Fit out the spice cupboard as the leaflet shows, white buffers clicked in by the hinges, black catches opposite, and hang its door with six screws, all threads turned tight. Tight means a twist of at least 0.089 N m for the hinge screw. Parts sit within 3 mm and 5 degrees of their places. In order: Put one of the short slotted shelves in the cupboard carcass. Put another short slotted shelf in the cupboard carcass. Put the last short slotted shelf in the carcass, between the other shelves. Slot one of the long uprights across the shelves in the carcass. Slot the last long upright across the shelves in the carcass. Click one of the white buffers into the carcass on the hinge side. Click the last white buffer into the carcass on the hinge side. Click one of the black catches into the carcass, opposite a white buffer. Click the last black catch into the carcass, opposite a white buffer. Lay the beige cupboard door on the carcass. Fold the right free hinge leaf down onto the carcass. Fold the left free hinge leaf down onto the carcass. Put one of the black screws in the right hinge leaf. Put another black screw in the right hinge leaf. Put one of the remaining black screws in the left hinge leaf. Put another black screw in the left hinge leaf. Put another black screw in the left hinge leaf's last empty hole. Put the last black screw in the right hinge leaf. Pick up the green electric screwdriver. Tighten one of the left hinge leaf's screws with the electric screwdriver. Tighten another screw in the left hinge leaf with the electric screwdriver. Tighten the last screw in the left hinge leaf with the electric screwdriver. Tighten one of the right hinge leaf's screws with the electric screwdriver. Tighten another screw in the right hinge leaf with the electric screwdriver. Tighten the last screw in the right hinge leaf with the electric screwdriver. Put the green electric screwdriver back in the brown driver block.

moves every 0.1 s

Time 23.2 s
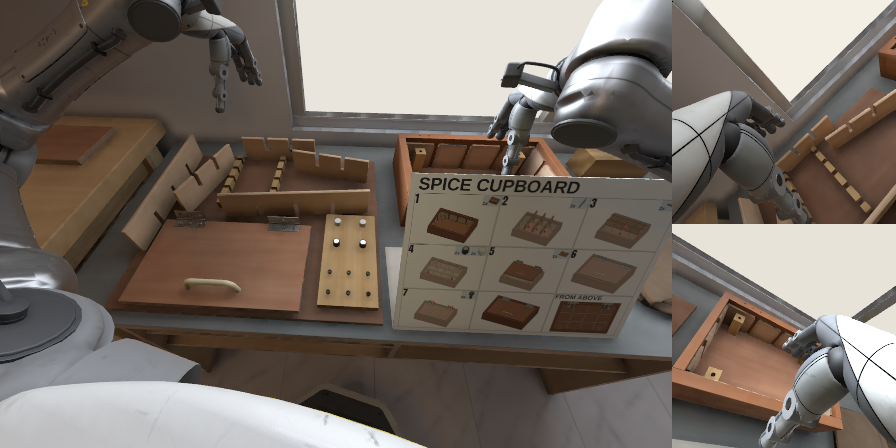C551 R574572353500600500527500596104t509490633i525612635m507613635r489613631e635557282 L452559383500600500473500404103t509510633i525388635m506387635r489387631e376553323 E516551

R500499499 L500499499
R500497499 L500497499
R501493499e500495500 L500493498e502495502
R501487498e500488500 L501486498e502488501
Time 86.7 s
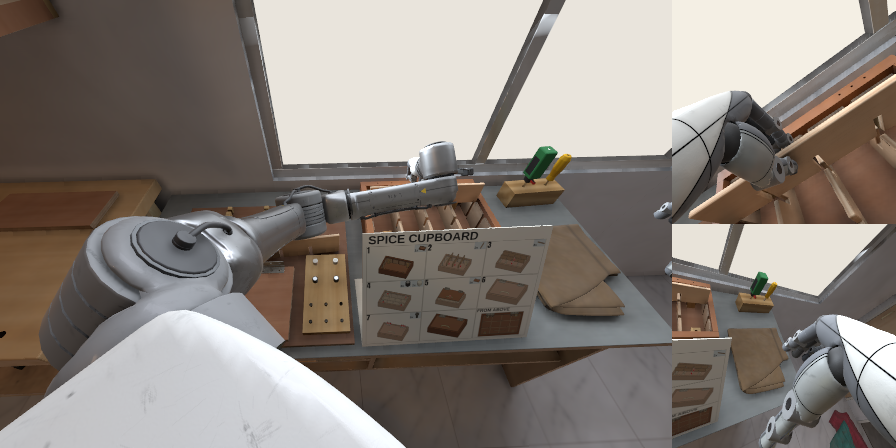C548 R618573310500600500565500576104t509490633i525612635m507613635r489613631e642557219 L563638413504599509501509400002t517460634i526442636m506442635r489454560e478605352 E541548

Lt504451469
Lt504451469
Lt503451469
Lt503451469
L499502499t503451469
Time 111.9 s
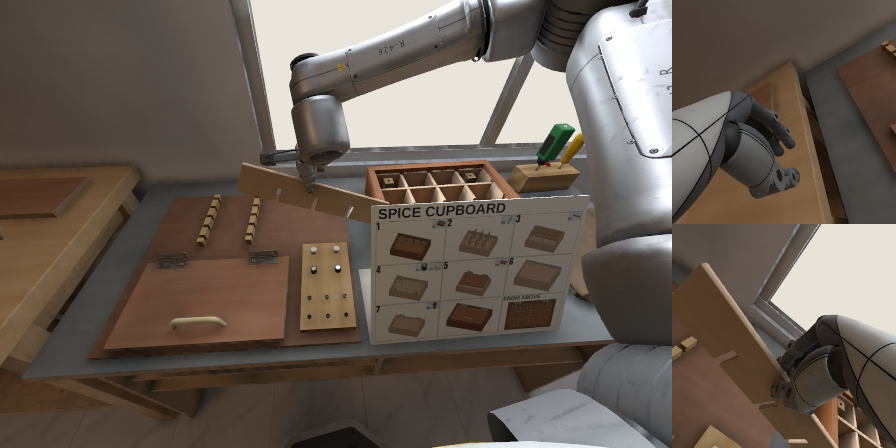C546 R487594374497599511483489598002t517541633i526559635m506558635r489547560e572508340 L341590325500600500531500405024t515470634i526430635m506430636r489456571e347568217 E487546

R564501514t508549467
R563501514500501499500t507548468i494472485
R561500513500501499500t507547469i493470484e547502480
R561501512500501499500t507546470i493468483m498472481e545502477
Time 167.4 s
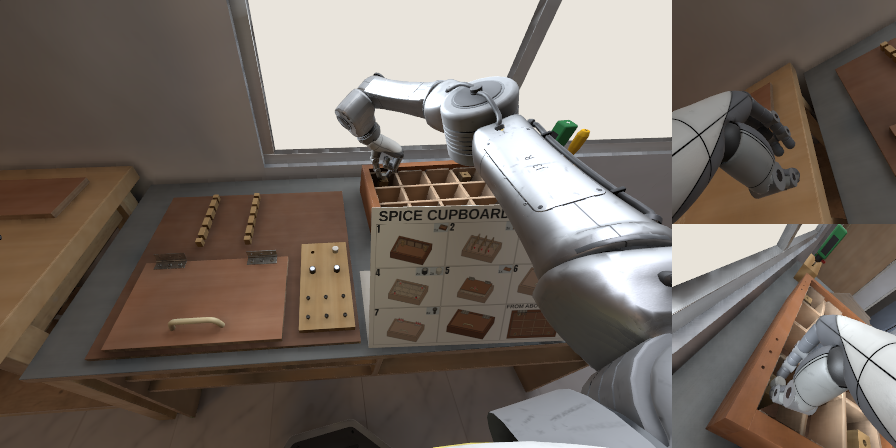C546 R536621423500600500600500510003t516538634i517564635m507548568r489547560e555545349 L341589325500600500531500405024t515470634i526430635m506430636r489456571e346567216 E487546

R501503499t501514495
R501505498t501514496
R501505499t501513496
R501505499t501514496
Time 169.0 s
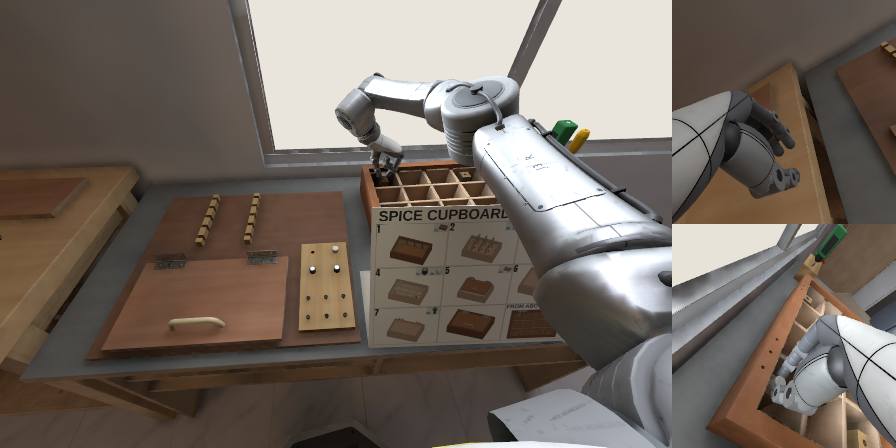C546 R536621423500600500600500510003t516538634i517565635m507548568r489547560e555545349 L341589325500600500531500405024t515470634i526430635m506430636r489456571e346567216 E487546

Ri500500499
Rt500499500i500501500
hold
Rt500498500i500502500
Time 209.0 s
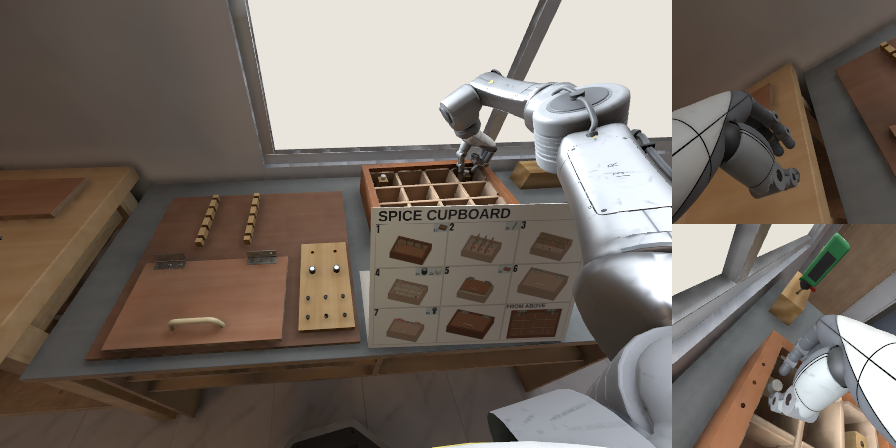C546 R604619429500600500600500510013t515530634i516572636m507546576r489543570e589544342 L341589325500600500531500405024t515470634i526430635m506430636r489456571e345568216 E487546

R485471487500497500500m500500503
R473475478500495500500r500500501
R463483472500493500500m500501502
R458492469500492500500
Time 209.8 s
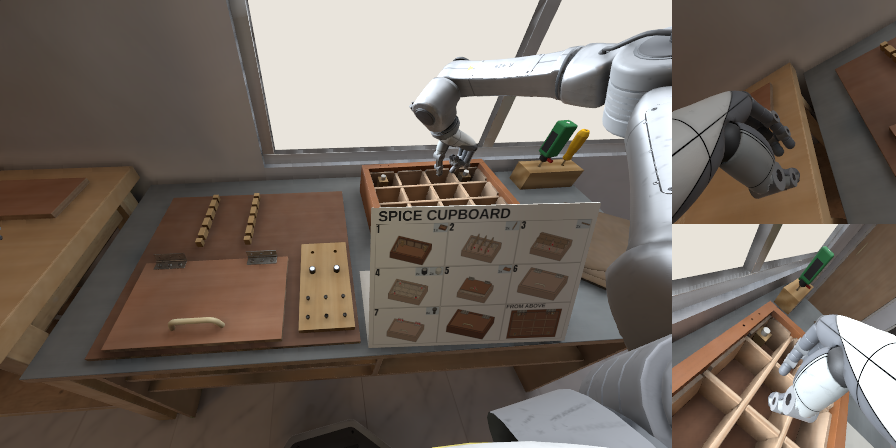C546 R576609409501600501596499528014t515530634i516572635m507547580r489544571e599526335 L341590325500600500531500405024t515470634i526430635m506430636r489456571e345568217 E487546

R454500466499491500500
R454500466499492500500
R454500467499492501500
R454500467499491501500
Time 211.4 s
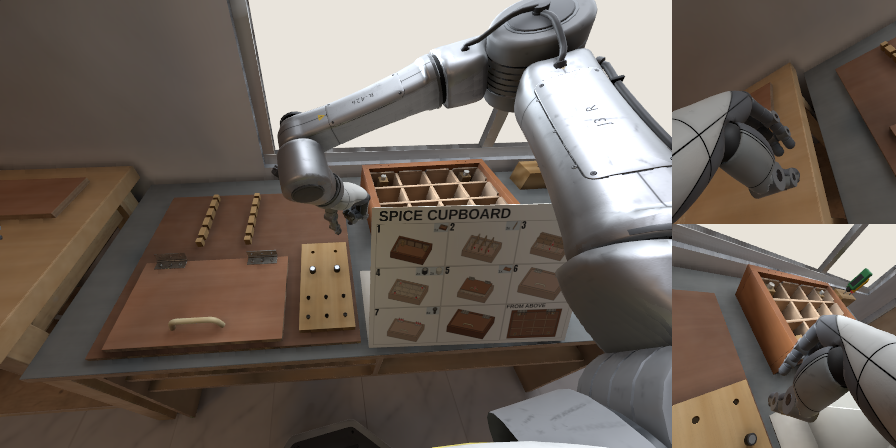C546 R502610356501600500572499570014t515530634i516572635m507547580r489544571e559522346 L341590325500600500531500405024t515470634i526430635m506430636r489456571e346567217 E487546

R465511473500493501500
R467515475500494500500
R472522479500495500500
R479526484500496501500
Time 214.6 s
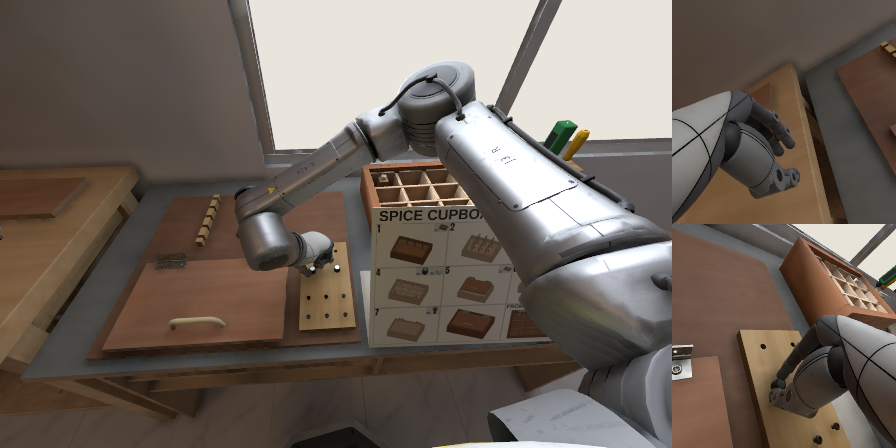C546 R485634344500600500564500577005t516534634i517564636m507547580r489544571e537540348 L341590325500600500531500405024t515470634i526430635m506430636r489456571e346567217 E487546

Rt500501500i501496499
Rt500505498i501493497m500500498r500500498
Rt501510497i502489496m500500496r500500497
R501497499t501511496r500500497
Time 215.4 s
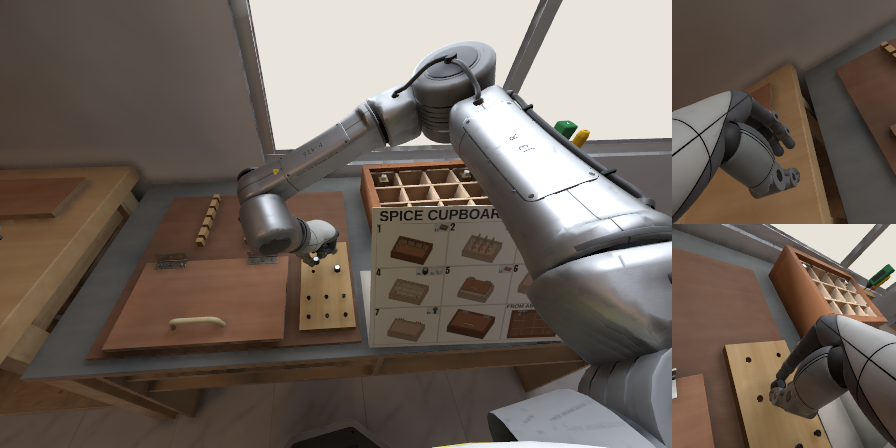C546 R489625346500600500568500574003t516535634i517562635m507547574r489544566e541534348 L341590325500600500531500405024t515470634i526430635m506430636r489456571e346567217 E487546

R536474521500514500500t501511497m500500497r500501497
R540478524500515500500
R542480525500516500500t501511497m500500497r500501497
R543480526500517500500e538487496
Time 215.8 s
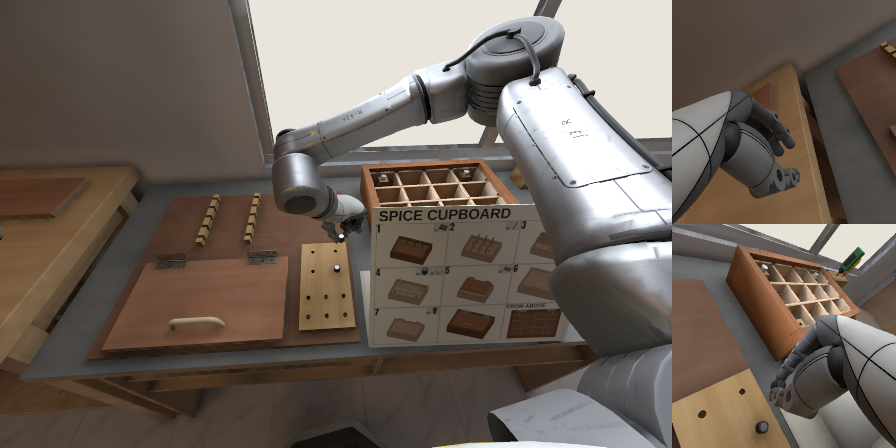C546 R505616356499600500582500557004t516535634i517562635m507548571r489545562e557528347 L341590325500600500531500405024t515470634i526430635m506430636r489456571e346568217 E487546

R544480526500517499500t501511497m500500497r500501498e536486494
R544481526500517499500
R543483526500517500500
R543485526500517500500
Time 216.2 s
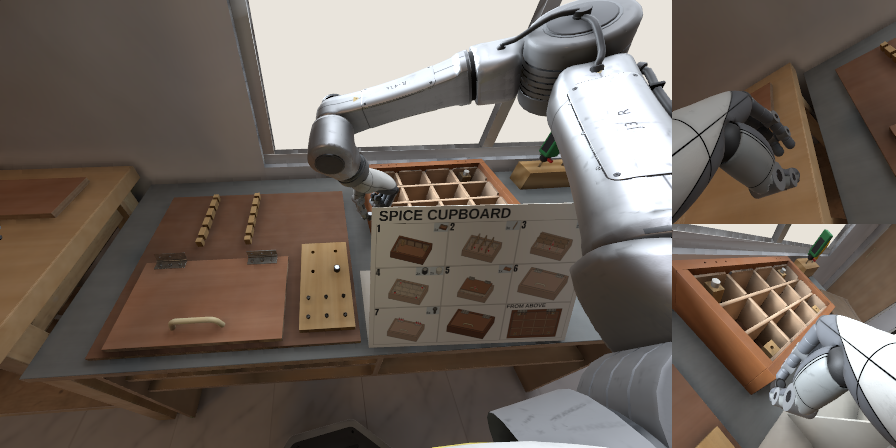C546 R522608368499600500594501535004t516535634i517562635m507548568r489546561e573523344 L341589325500600500531500405024t515470634i526430635m506430636r489456571e346568217 E487546

R542489524500517500500
R540494523500516499500
R536505521500514499500
R530515517501511500500
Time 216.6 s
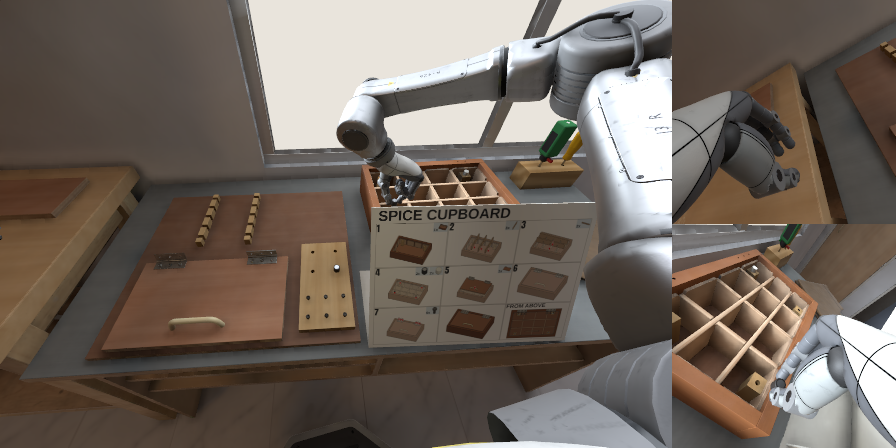C546 R538608377500600499599500514004t516535634i517562635m507548568r489546561e583523342 L341589325500600500531500405024t515470634i526430635m506430636r489456571e346567217 E487546

R519520511501507500500
R509520504
R502513500
hold
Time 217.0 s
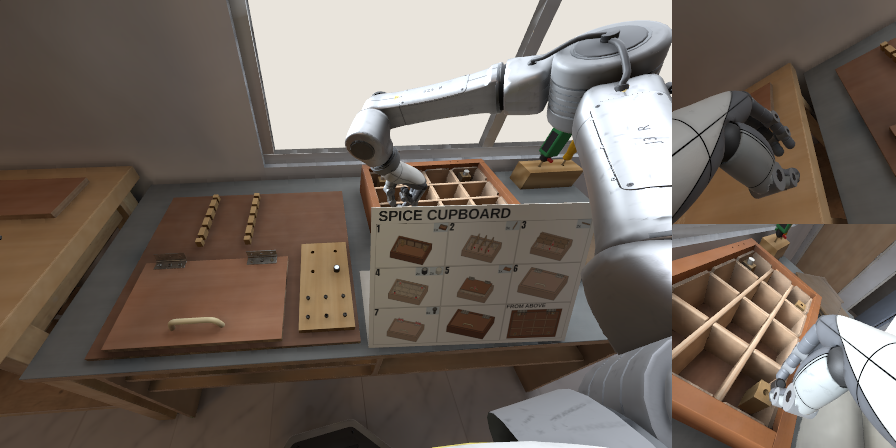C546 R541615379500600500600500510004t516535634i517562635m507548568r489546561e584528342 L341589325500600500531500405024t515470634i526430635m506430636r489456571e346567217 E487546

hold
hold
R502505499
R503510499
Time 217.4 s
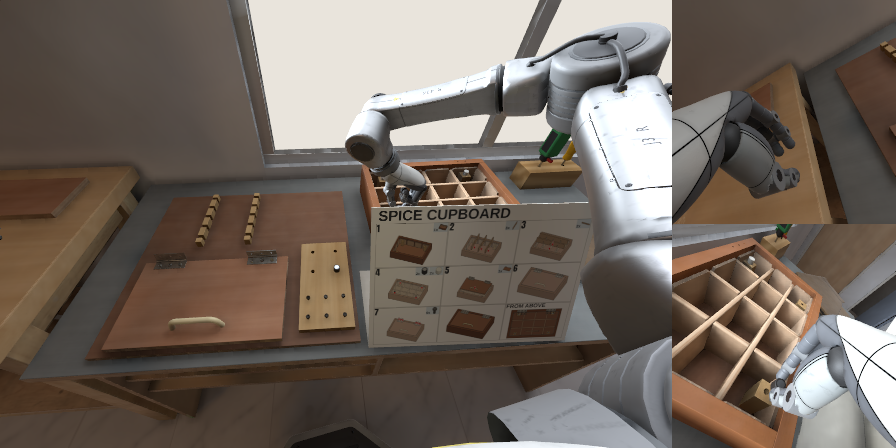C546 R541616379500600500600500510004t516535634i517562635m507548568r489546561e584528343 L341589325500600500531500405024t515470634i526430635m506430636r489456571e346567217 E487546

R502511499
R502508499
R501504499
R501501499
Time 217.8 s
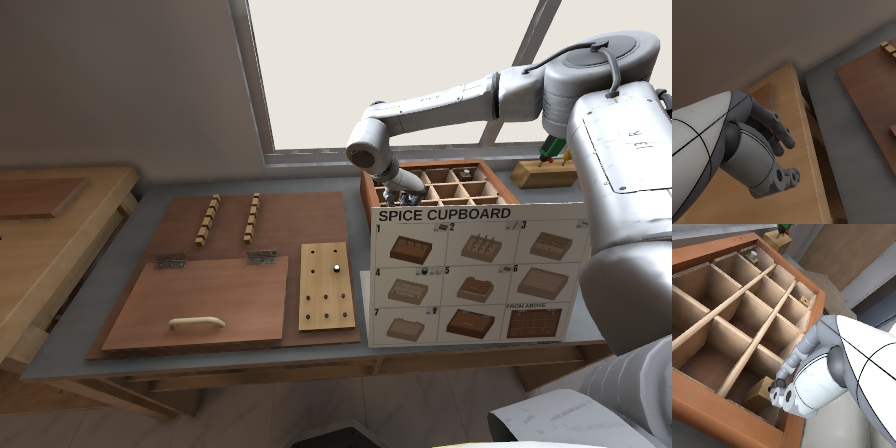C546 R541619379500600500599500510004t516535634i517562635m507548568r489546561e584531343 L341589325500600500531500405024t515470634i526430635m506430636r489456571e346567217 E487546

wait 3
R501500500
R501502500
R501503499
R501504499
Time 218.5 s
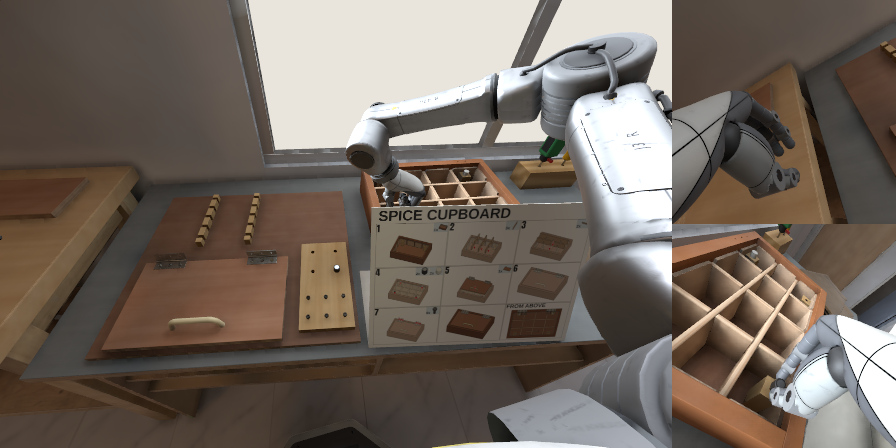C546 R541620379500600500600500510004t516535634i517562635m507548568r489546561e584531343 L341589325500600500531500405024t515470634i526430635m506430636r489456571e346567217 E487546

R501504499
hold
hold
hold
Rt501506499i501495499
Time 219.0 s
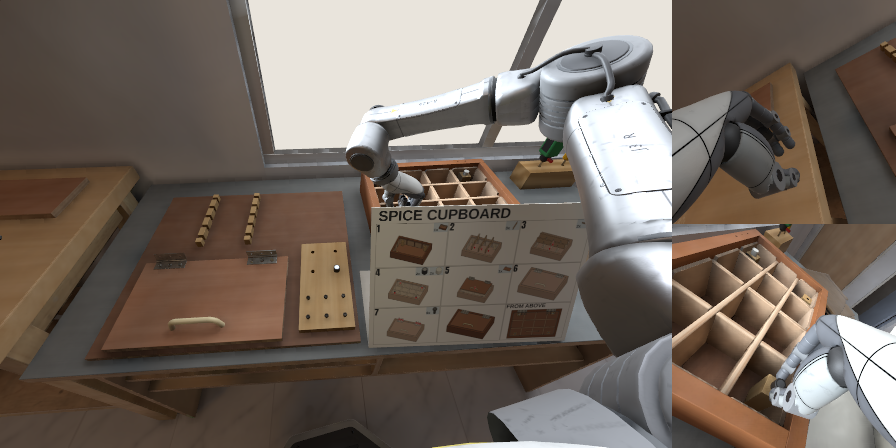C546 R541621379500600500600500510004t516535634i517562635m507548568r489546561e584532343 L341589325500600500531500405024t515470634i526430635m506430636r489456571e346567217 E487546

Rt500501500i500499500
Rt500499500i500501500
hold
Rt500499499i500501499
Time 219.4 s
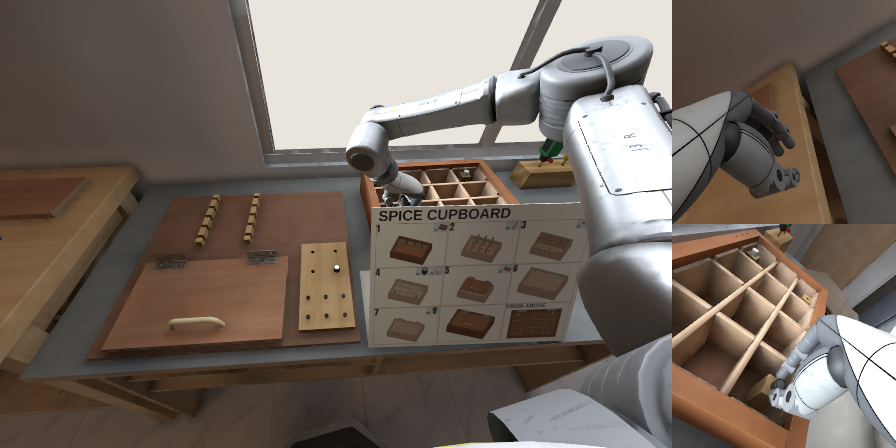C546 R541621379500600500600500510006t516533634i517564636m507548568r489546561e584532343 L341589325500600500531500405024t515470634i526430635m506430636r489456571e346567217 E487546

Rt500499500
Rt500498500i500502500
hold
R501498499i499503500m500500502r500499503
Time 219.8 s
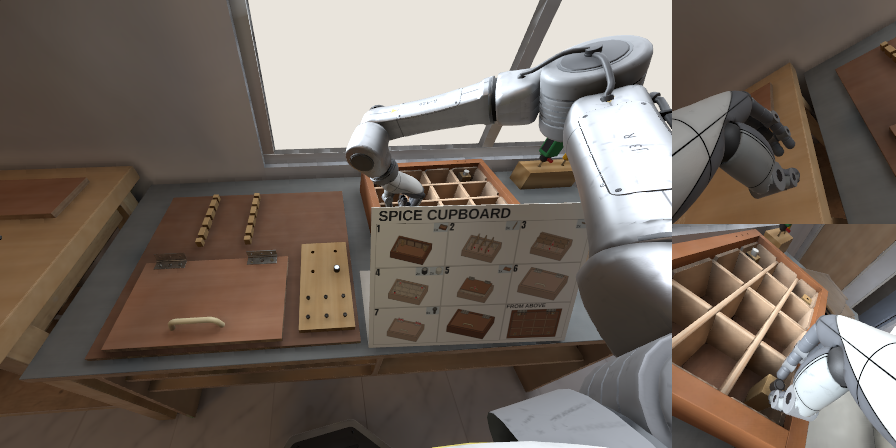C546 R541621379500600500600500510009t515532634i517565635m507548568r489546561e584532343 L341589325500600500531500405024t515470634i526430635m506430636r489456571e346567217 E487546

R501494499i499503500m500500505r500499506
R500491499t500501500r500499506
R500491499m500499508r500499506
R500494499r500499505
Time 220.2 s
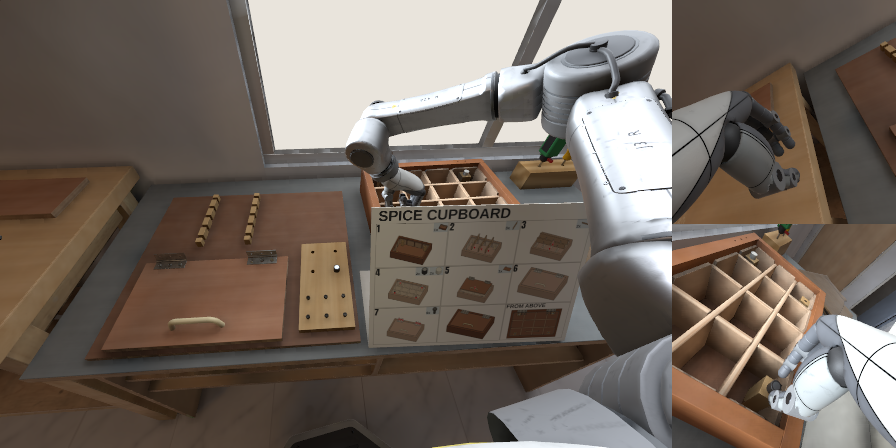C546 R541618379500600500599500510010t516532634i516568635m507547574r489544567e584530343 L341589325500600500531500405024t515470634i526430635m506430636r489456571e346567217 E487546

R501497499m499500506
hold
hold
Ri500498500
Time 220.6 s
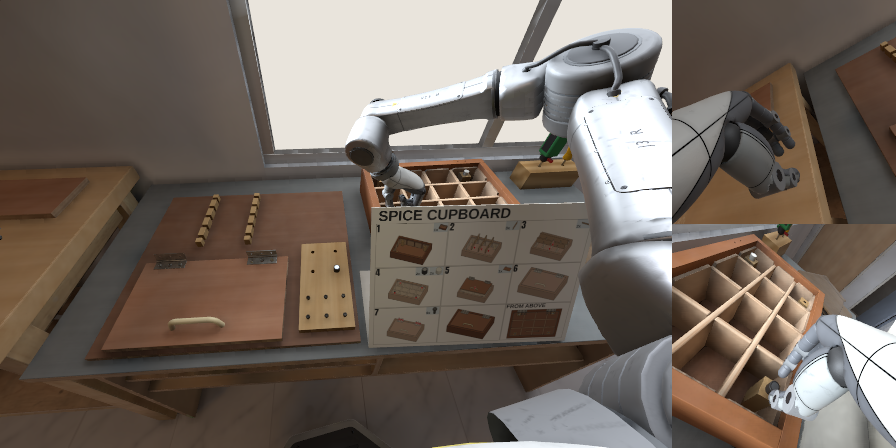C546 R541618379500600500599500510009t516532634i516568635m506547580r489543571e584530343 L341589325500600500531500405024t515470634i526430635m506430636r489456571e346567217 E487546

Rt501503500i501495500
hold
Rt500503501i500495500
Rt500503501i500495500
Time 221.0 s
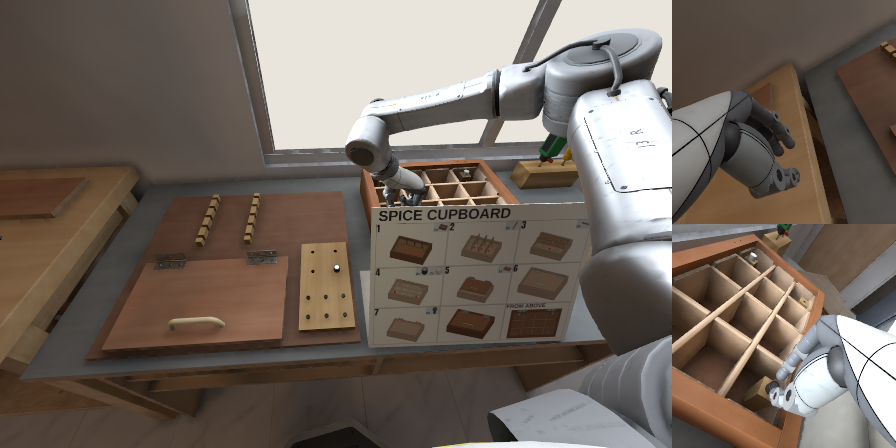C546 R541618379500600500600500510004t516535634i517563636m506547580r489543571e584530343 L341589325500600500531500405024t515470634i526430635m506430636r489456571e346567217 E487546

Rt500503500i500495500
Rt501505500i501495500
Rt501506500i501495500
hold
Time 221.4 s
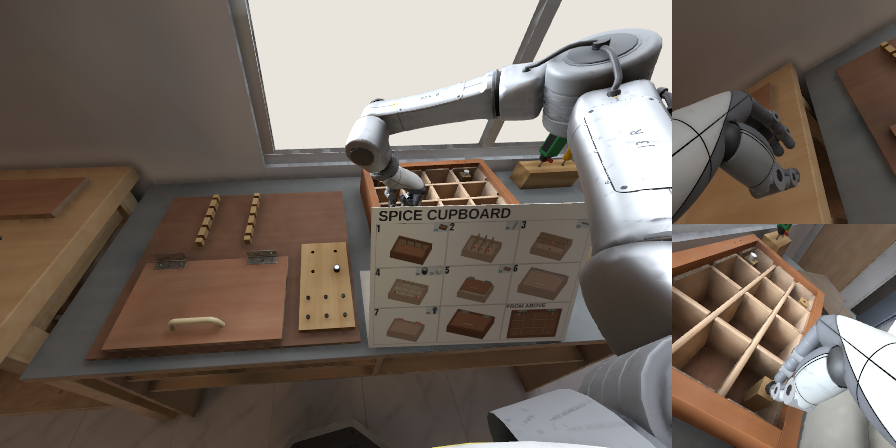C546 R541618379500600500600500510000t517541635i518557636m506547580r489543571e584530343 L341589325500600500531500405024t515470634i526430635m506430636r489456571e346567217 E487546

Rt501505500
Rt500502499i500496499
R501503499t501509497i501490497m500500499r500500499
R501506499t501510496i502489496m501500496r500500497
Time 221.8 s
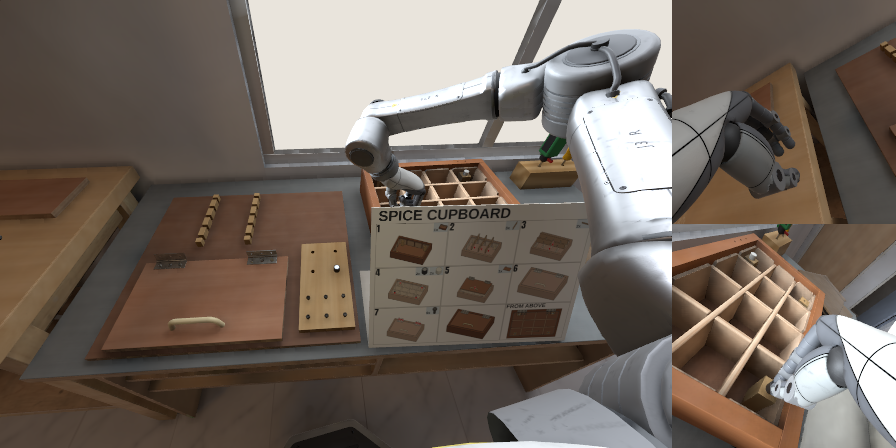C546 R541619379500600500600500510000t517543634i518555635m506547579r489543570e584530343 L341589325500600500531500405024t515470634i526430635m506430636r489456571e346567217 E487546

R501508499t501505499i501495499
R501509499t500508498i501492498m500500497r500500497
R501513499t502515495i503484494m500500497r500500497
R501516499t502522491i504478490m500500497r500500497
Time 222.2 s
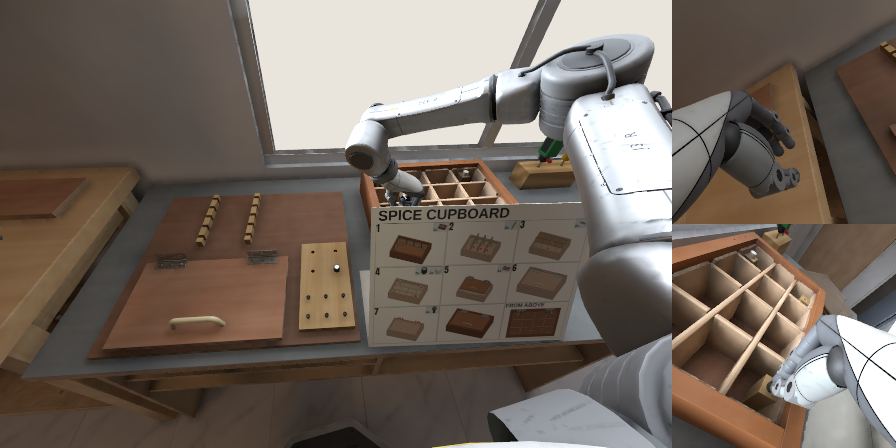C546 R541620380500600501600500510000t518544634i523555636m507547575r489544566e584532344 L341590326500600500531500405024t515470634i526430635m506430636r489456571e346568218 E487546

R502515500t502522491i502477489m500500497r500500497
Rt502521491m500500497r500501497
R502510499t502521492i502476489m500500497r500501497
R501506499t502521492m500500497
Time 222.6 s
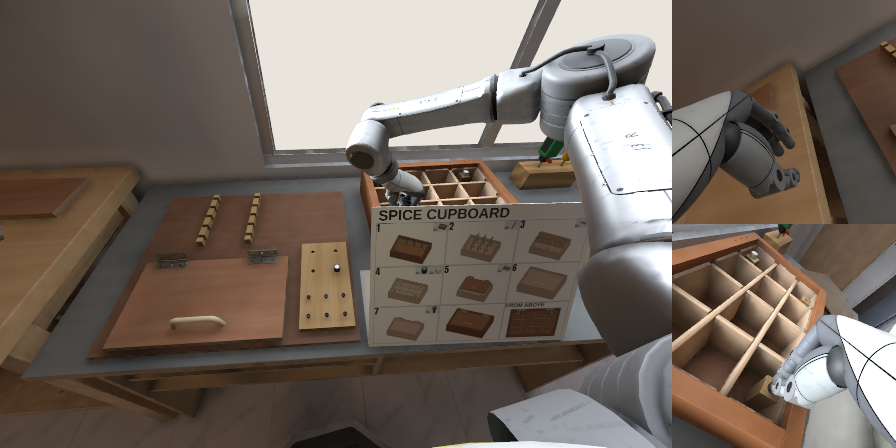C546 R541620380500600501599500510000t518545634i519555636m507547571r489544562e584532344 L341590326500600500531500405024t515470634i526430635m506430636r489456571e346568218 E487546

R501501498t502521492m500501497r500501498
R501497498t502521491
R501496498t502521491r500501499
Rt502522491m500501499r500501499
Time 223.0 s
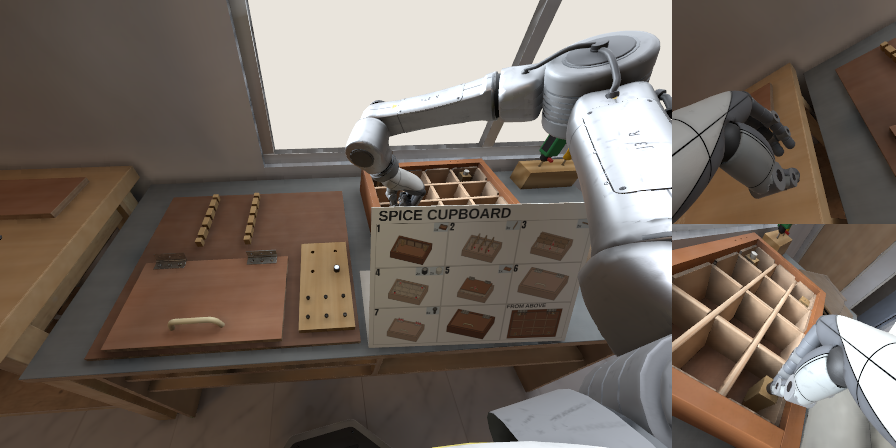C546 R541619379500600500599500510000t517544634i518554635m507548568r489546561e584531343 L341589325500600500531500405024t515470634i526430635m506430636r489456571e346567217 E487546

Rt501512496i502489496m500500501r500501500
Rt501512496m500500502r500500502
Rt501512496m500499503
Rt501515494i502486494
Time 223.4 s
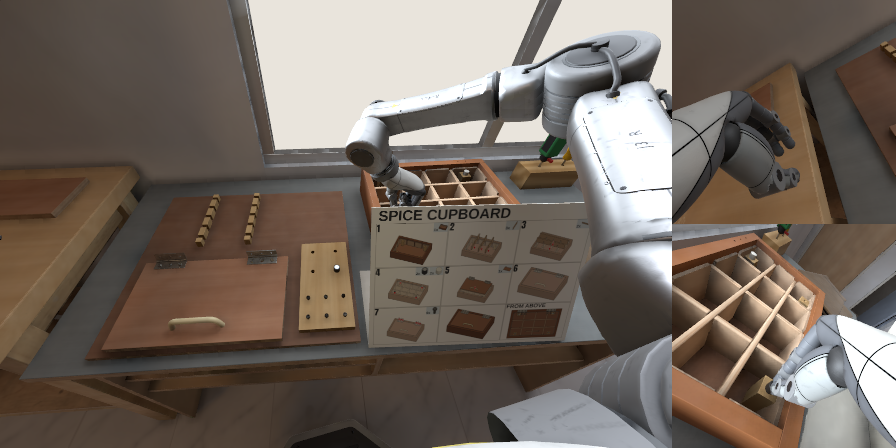C546 R541619379500600500600500510000t517544635i519554635m507548570r489546562e584531343 L341589325500600500531500405024t515470634i526430635m506430636r489456571e346567217 E487546

Rt502515495
Rt502521492i503480491
Rt502521491i504479490m500500499
Rt502512494i502488494m500500501r500499502
Rt499497498i499504499m500499506r500499505
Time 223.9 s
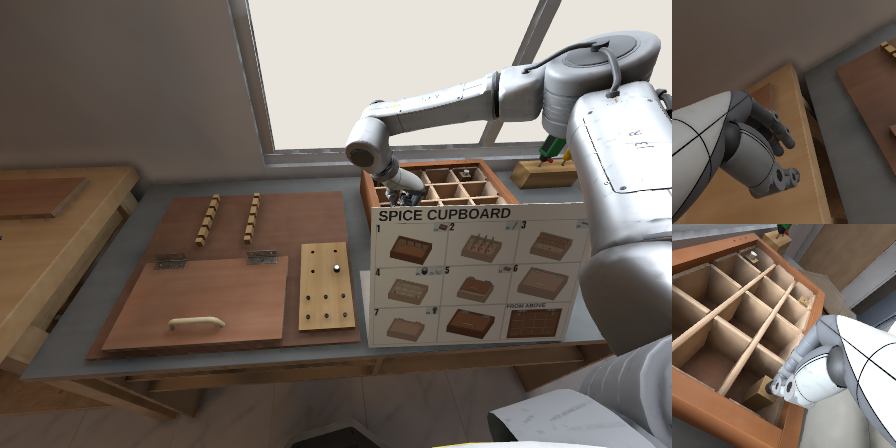C546 R541619379500600500600500510000t518544634i518555635m507548571r489545564e584531343 L341589325500600500531500405024t515470634i526430635m506430636r489456571e346567217 E487546

Rt498486500i498515501m500500507r500499506
Rt497485500i498516501m500500503r500499506
Rt498489501m500500502r500499504
Rm500500502
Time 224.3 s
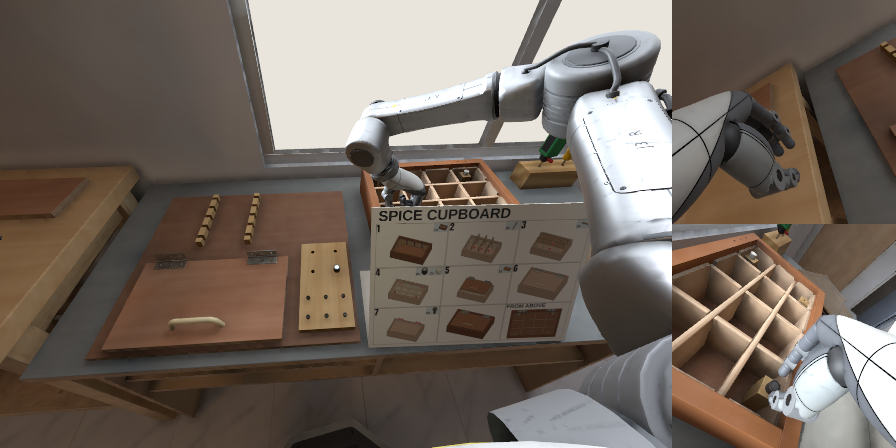C546 R541619379500600500600500510013t515530634i516571636m507547577r489544571e584531343 L341589325500600500531500405024t515470634i526430635m506430636r489456571e346567217 E487546

Rm500500503
R501500499
R501503500t500501500m500500502
R501507500
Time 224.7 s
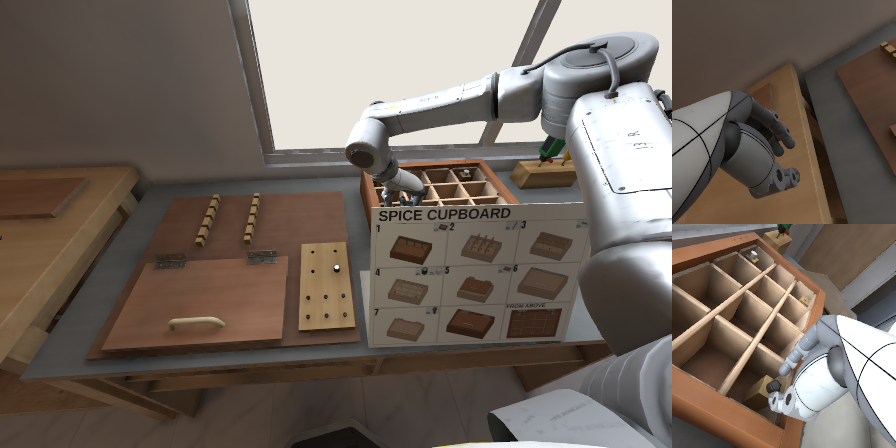C546 R541619379500600500600500510013t515530634i516572636m507547580r489544571e584531343 L341589325500600500531500405024t515470634i526430635m506430636r489456571e346567217 E487546

R501509500
R501508499
hold
R502501499
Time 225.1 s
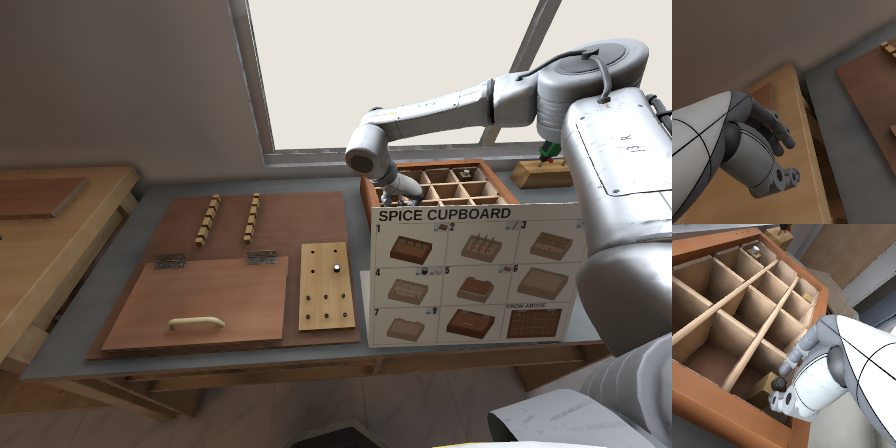C546 R541622379500600500600500510013t515531634i516572636m507547580r489544571e583533344 L341589325500600500531500405024t515470634i526430635m506430636r489456571e346567217 E487546

hold
R501500499
hold
hold
hold
R501500499
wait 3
Rt500502500i500497500
Rt501503500i501495500
hold
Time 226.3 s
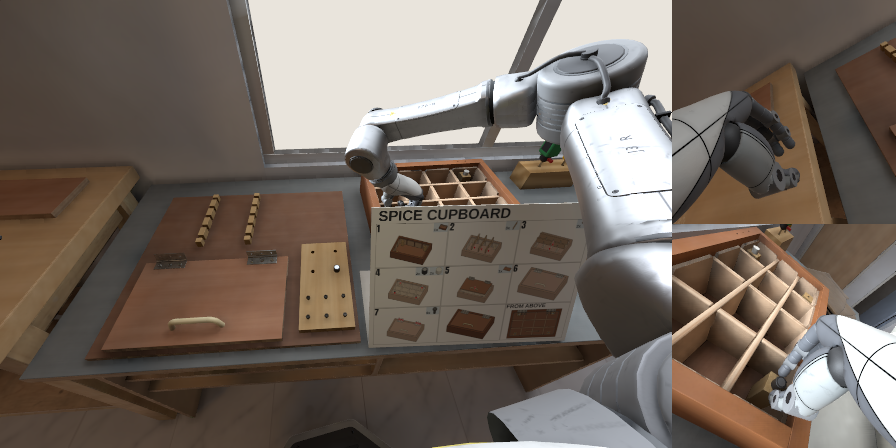C546 R541622379500600500600500510009t516533634i517569636m507547580r489544571e583533344 L341589325500600500531500405024t515470634i526430635m506430636r489456571e346567217 E487546

Rt500503500i500495500
Ri500496500
Rt500503500i500495500
Ri501495500
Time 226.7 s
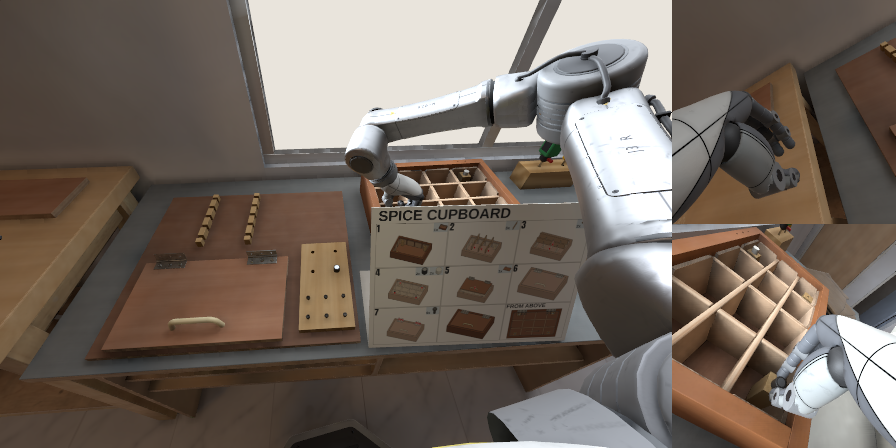C546 R541622379500600500600500510005t516535634i517565636m507547581r489544571e583533344 L341589325500600500531500405024t515470634i526430635m506430636r489456571e346567217 E487546

Rt500499500i501498499
Rt501503499i501494498m500500499
Rt502508498i502490496m500500496r500500497
Rt502511497i502487496
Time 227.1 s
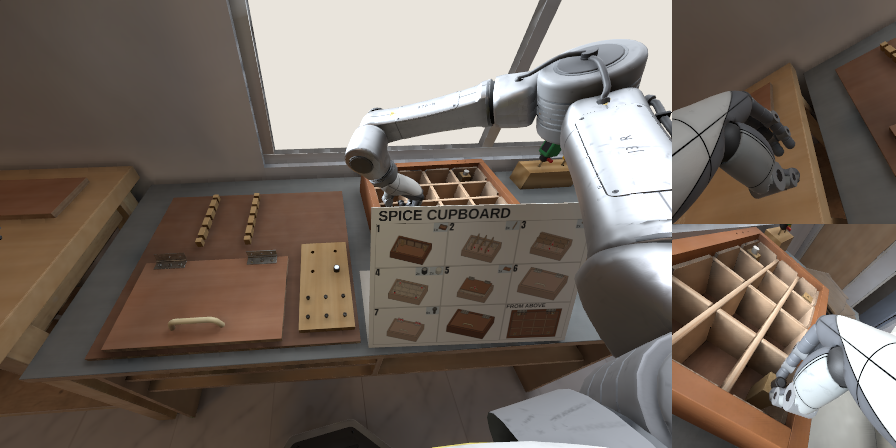C546 R541622379500600500600500510004t516536634i518563636m507547578r489544569e583533344 L341589325500600500531500405024t515470634i526430635m506430636r489456571e346567217 E487546

Rm500500496r500500497
Rm500500497r500500497
Rt500509497i501487495m500500497r500500497
R501499500t500509497m500500497r500500497
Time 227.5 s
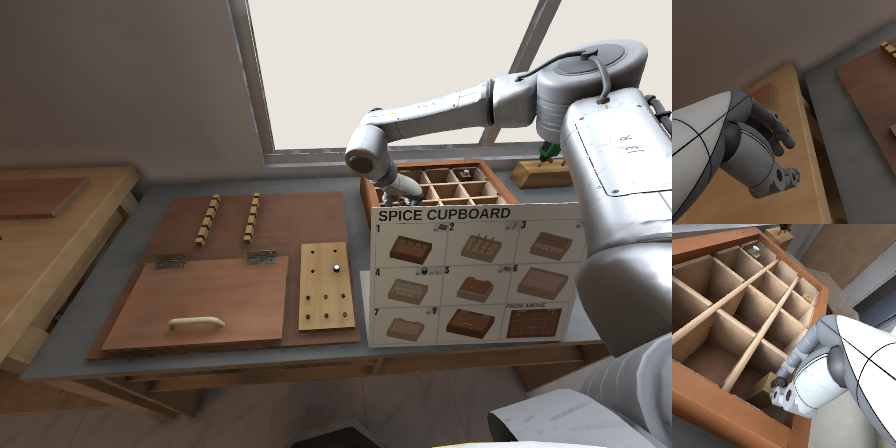C546 R541622379500600500600500510003t516536634i517563636m507547574r489544566e583533344 L341589325500600500531500405024t515470634i526430635m506430636r489456571e346568217 E487546

R501498500t501509498i502487496m500500497r500501497
R500497499t500510497m500500497r500501497
R500496499t500510497m500500497r500501497e498496500
Rt501510497m500500497
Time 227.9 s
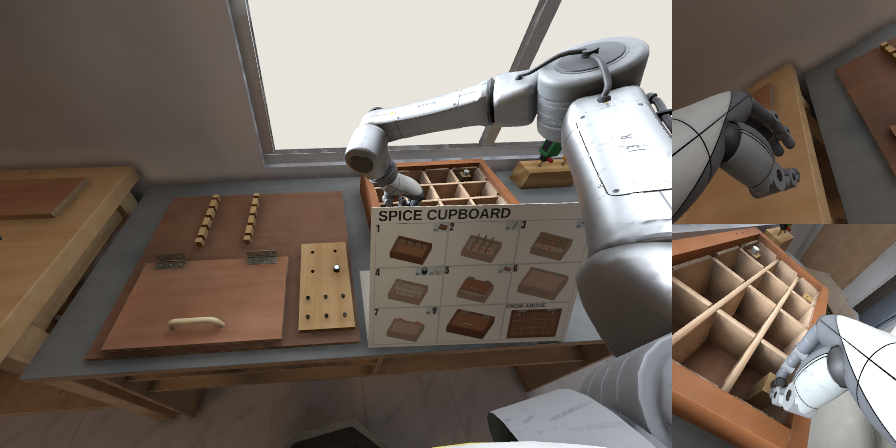C546 R541622379500600500599500510003t516536634i518563636m507548570r489545562e583532343 L341589325500600500531500405024t515470634i526430635m506430636r489456571e345567217 E487546

Rt501510497m500500497r500501498
Rt501510497m500501498
Rt501510497r500502499
Rt501510497
Rt500505499i501494498r499500500
Rt500499500i500499500m500499500r500499500
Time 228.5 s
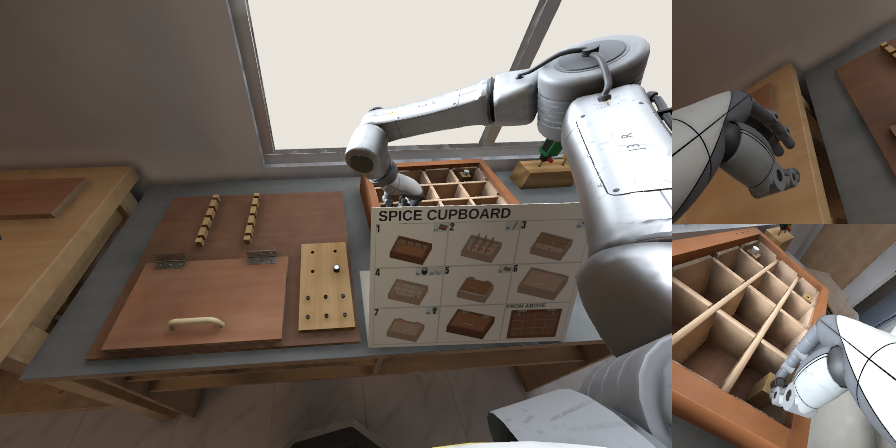C546 R541622379500600500600500510004t516536634i518563636m507549568r489547560e583532343 L341589325500600500531500405024t515470634i526430635m506430636r489456571e345567216 E487546

Ri500501500
Rt500499500
Rt500499500i500500499
R501499499t500498500i500500499
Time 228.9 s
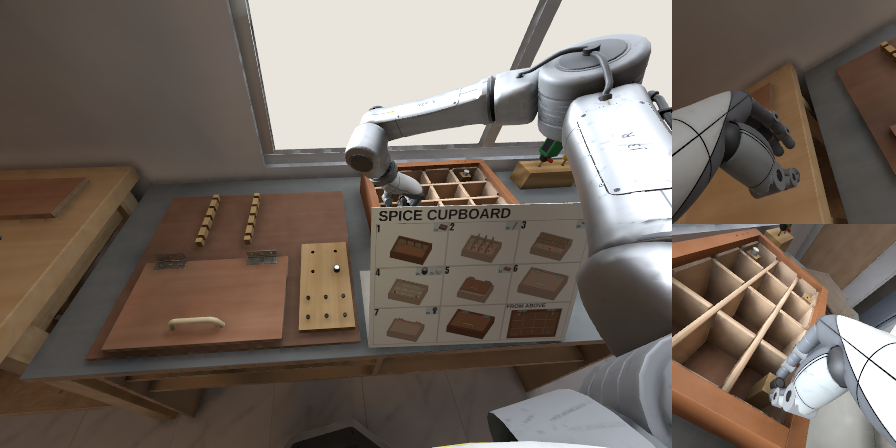C546 R541622379500600500600500510006t516535634i517565636m507548568r489546560e583532343 L341589325500600500531500405024t515470634i526430635m506430636r489456571e346568217 E487546

Rt499495500i499504499m500500501r500500501
Rt499495500i499508499m500499505r500498505
Rr500499506
Rt500499500i500503500m499500508r500499506
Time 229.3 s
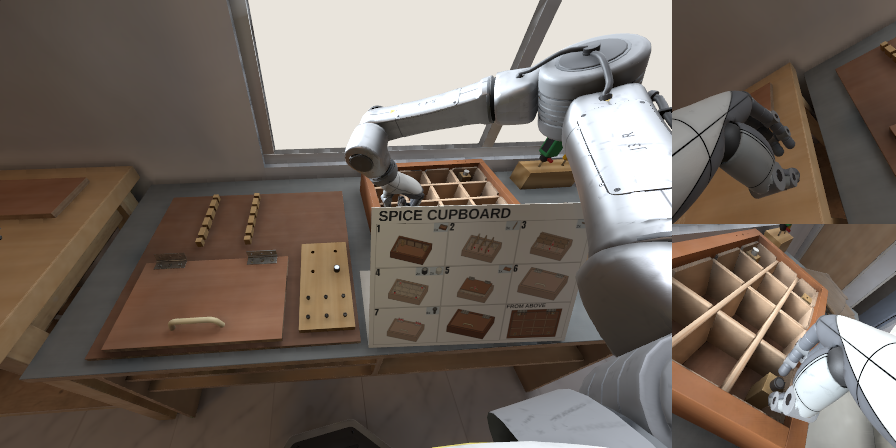C546 R541621379500600500600500510014t515529634i517572635m507547572r489544564e583532343 L341589325500600500531500405024t515470634i526430635m506430636r489456571e346568217 E487546

R502494499t500501500i500499500r500499506
R501483499m500500505r500499505
R495474498500498500500
R484472495500494500500m500500502
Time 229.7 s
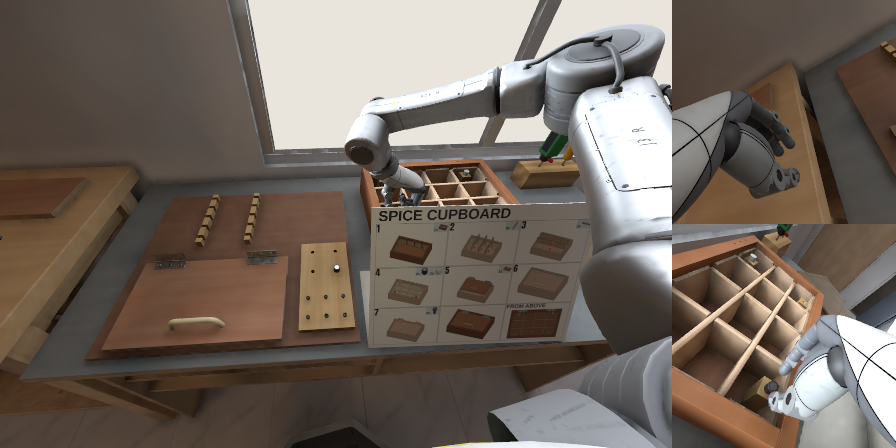C546 R540616379500600500599500511013t515530634i517572635m507547578r489543571e583528343 L341589325500600500531500405024t515470634i526430635m506430636r489456571e345567217 E487546

R472479492500489500500m500500502
R464490489500485500500
R459500487500483500500
R459504484500482500500
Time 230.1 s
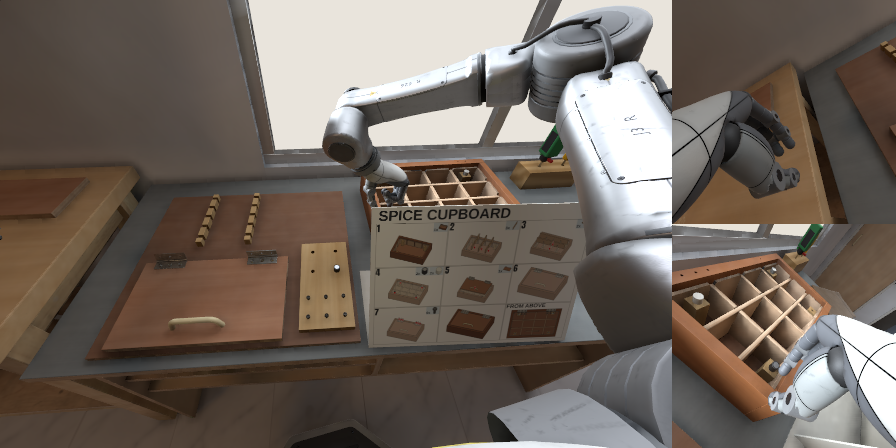C546 R526611375500600500595500530013t515530634i517572635m507546580r489543571e576525344 L341589325500600500531500405024t515470634i526430635m506430636r489456571e346567217 E487546

R462504479500482500500
R466504475500482501500
R470504470500482501500
R474505466500482500500
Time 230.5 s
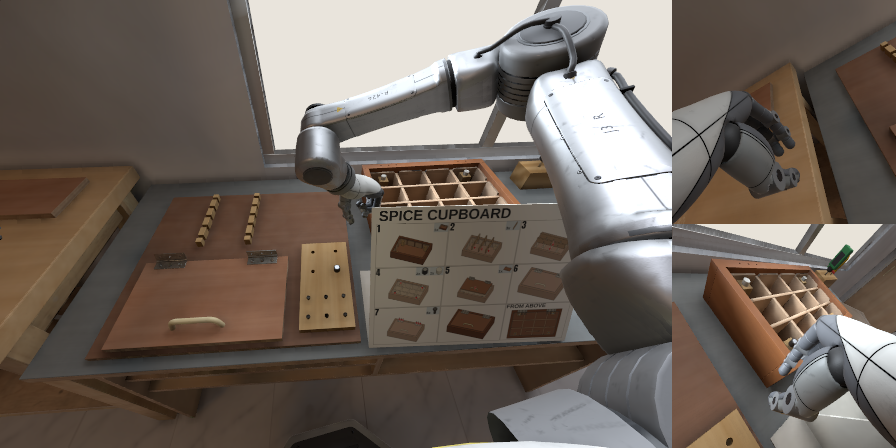C546 R511613365500600500584500554013t515530634i517572635m507546580r489543571e566525346 L341589325500600500531500405024t515470634i526430635m506430636r489456571e346567217 E487546

R477506462500483500500
R480507460500483500500e478499502
R483512463500485501500e478503502
R487520470499488501500
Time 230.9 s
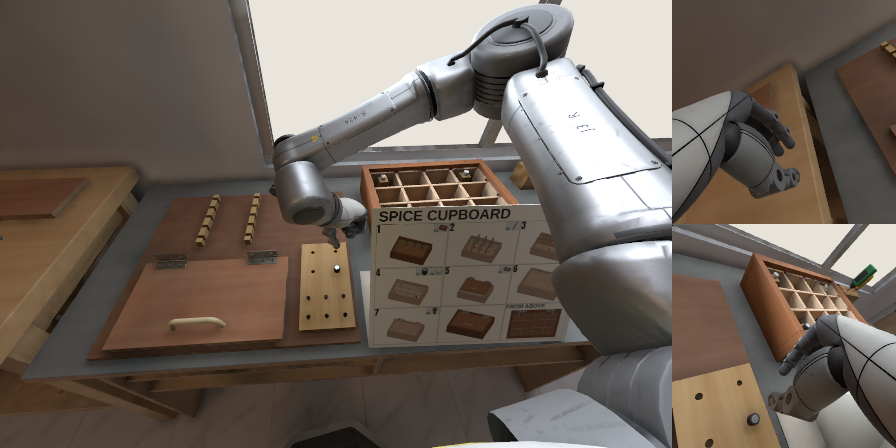C546 R502617350500600501569499572013t515530634i517572635m507546580r489543571e557525347 L341590325500600500531500405024t515470634i526430635m506430636r489456571e346568217 E487546

R493525480499492500500
R498523491
R500517497500499500500
R501508499
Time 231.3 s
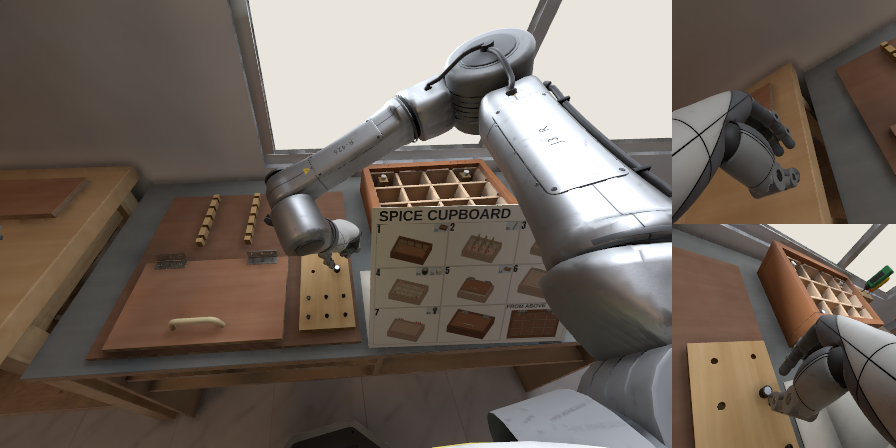C546 R500626345500600500564500577013t515530634i517572635m507546580r489543571e552532348 L341590325500600500531500405024t515470634i526430635m506430636r489456571e346568217 E487546

hold
hold
hold
R501507500
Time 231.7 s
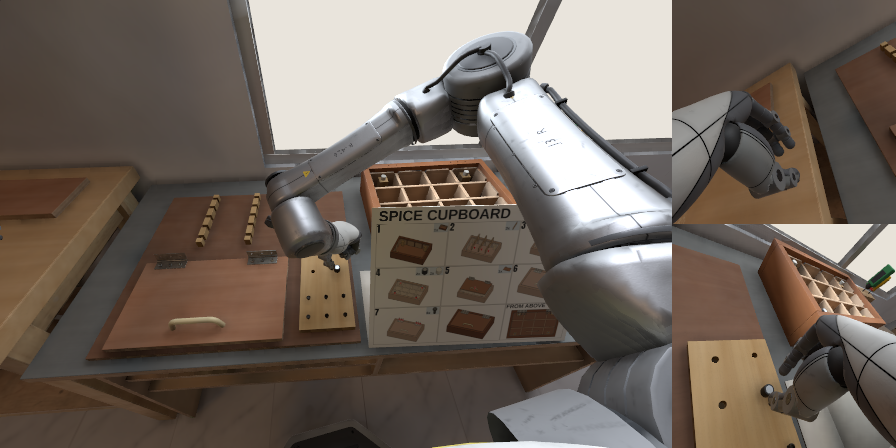C546 R500626345500600500564500577013t515530634i517572635m507546580r489543571e552532348 L341590325500600500531500405024t515470634i526430635m506430636r489456571e346568217 E487546

R501516499
R501519499
R501516499
R501509499
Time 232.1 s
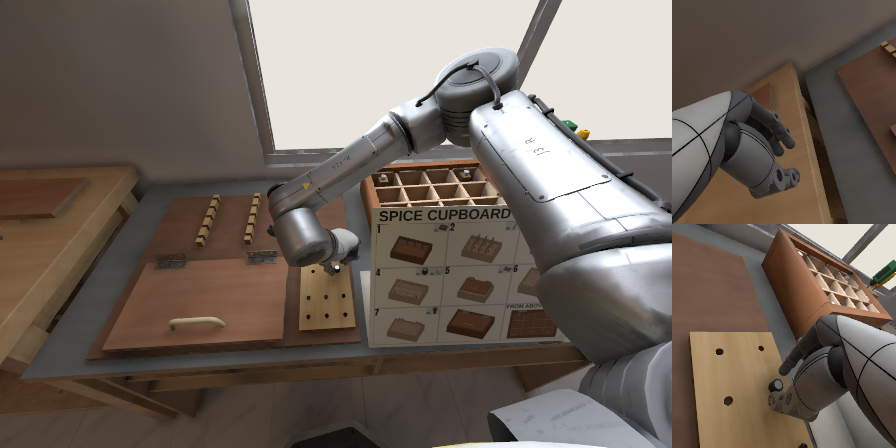C546 R500633345500600500564500577013t515530634i517572635m507546580r489543571e550537349 L341590325500600500531500405024t515470634i526430635m506430636r489456571e346568217 E487546

R501503499
hold
hold
Rt500503500i499498500
Rt501504500i500496500
